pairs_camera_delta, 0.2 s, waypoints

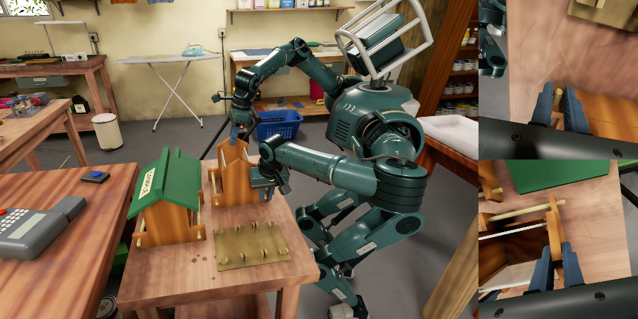R -25 -67 918, -24 86 45, -16 -49 85, 12. L 84 118 836, -2 71 70, -99 10 -14, 15. Base. Camera 560, -2 -86 -50

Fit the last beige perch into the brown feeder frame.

R: position x=+0 y=+0 z=+0 grip=+24 | L: grip=+7
